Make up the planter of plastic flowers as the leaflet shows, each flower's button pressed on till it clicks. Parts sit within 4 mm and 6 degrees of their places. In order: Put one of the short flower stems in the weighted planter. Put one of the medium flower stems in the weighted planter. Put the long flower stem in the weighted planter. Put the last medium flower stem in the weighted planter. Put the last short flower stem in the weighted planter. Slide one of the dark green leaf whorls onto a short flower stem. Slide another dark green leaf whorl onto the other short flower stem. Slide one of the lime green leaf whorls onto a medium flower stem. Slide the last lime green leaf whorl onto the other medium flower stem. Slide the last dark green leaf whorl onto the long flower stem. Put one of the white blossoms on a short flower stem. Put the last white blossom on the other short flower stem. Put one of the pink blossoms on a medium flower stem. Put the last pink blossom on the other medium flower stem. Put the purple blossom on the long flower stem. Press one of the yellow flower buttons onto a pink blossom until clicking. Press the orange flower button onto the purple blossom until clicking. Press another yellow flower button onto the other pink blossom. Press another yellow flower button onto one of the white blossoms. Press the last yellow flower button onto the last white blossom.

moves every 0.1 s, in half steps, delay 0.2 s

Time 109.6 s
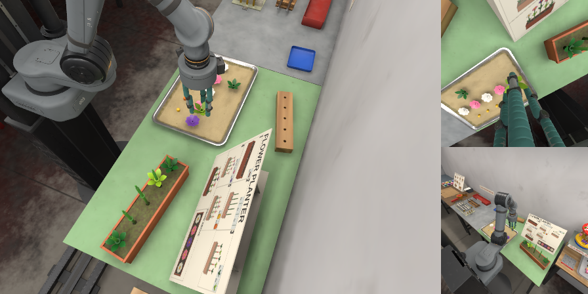C562 R485675378501600500479501402044e442562381

R455468408499494502500
R454468409499494502500
R455468408499494502500
R455468408499494502500
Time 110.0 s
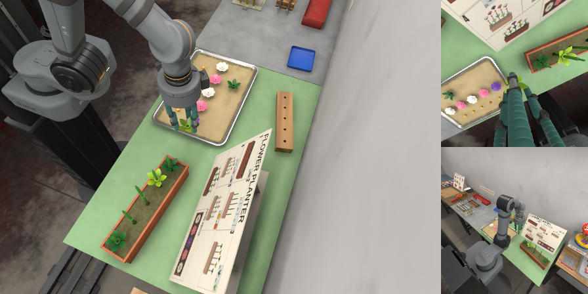C562 R474667355501600501485501401044e427558369

R455470408499494502500
R455470408499494502500
R453470407499492502500
R453474407497492501500
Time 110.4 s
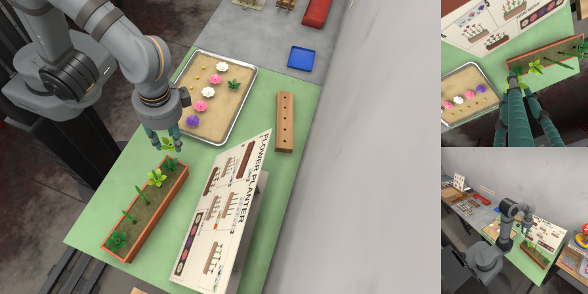C562 R464660335500600501490501400044e419558360

R455478408497494501500
R453480407500494500500
R454486405500494500500
R454496405497492501500
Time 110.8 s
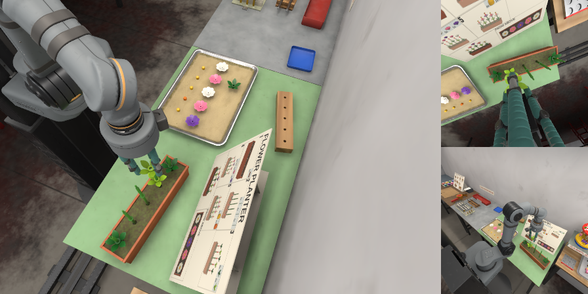C562 R455655317500600500495500400044e414558354

R456508410497492501500
R464522430
R474534449498498499500
R489532474
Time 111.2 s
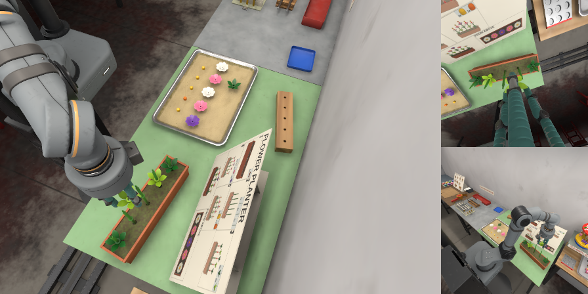C562 R444656296500600501501501400044e411561339

R497522492
R500512500
hold
hold
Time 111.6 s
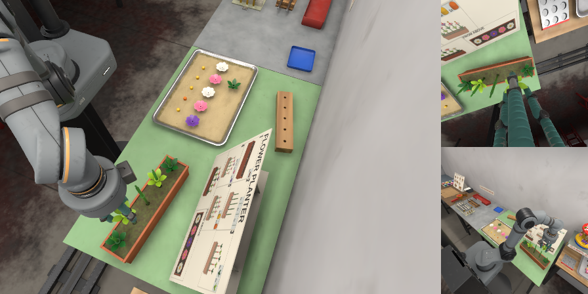C562 R442661293500600500501500400044e412562336

hold
hold
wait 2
R494506508
R485510517
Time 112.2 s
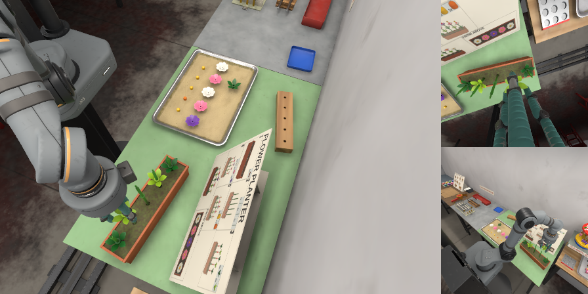C562 R442662293500600500501500400044e412562336

R482516518
R486522515
R494530508
R499536502
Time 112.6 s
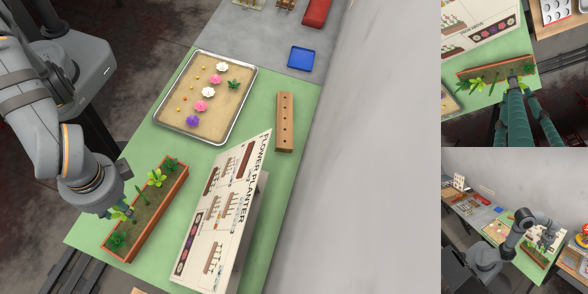C562 R440664295500600500501500400044e410561338

R500546500
R500554500
R500558500
R500556500
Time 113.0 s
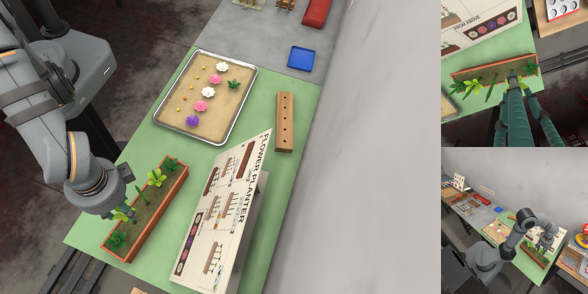C562 R439672296500600500501500400044e412562335

R500542500
R500524500
R497510501
hold
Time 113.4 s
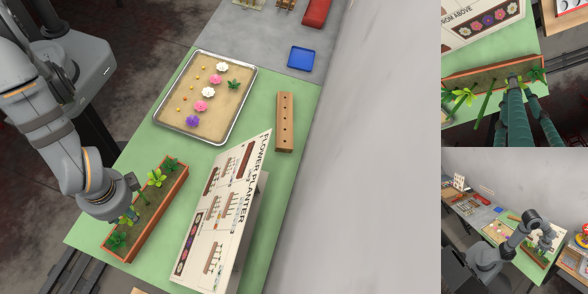C562 R439684296500600500501500400044e417566328

hold
hold
R501502498500500500516
hold
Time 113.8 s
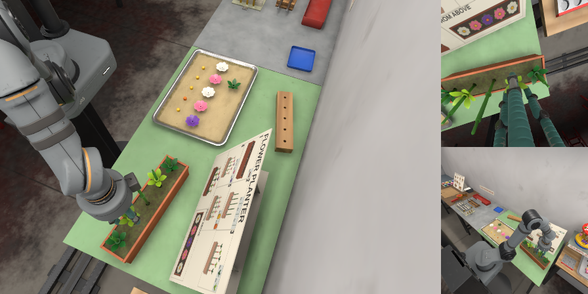C562 R439685297500600500501500400044e417566328

hold
R500500500
hold
hold
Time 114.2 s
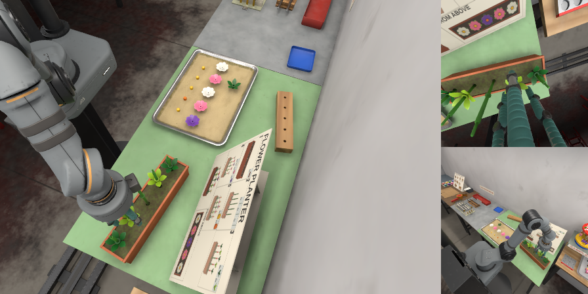C562 R439685296500600500501500400059e417566328

hold
hold
R500484500
R500466500
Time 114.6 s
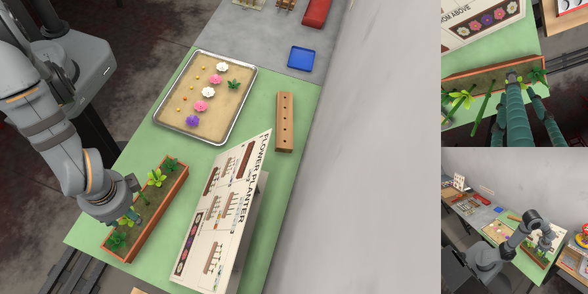C562 R439685296500600500501500400060e417566328

R499438502
R501414503502498501503
R507404513502500501500
R516408526
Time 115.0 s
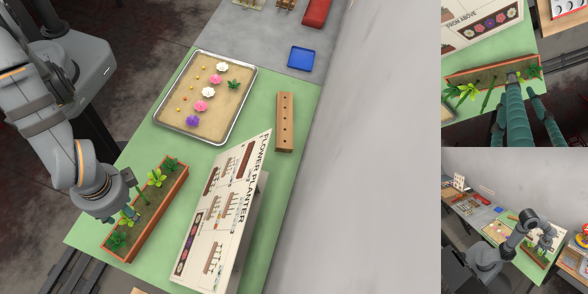C562 R439672297501600500502500400060e412562335

R528432550502504501500
R540460572501508503500
R549486585501508503500
R553504594502508501500
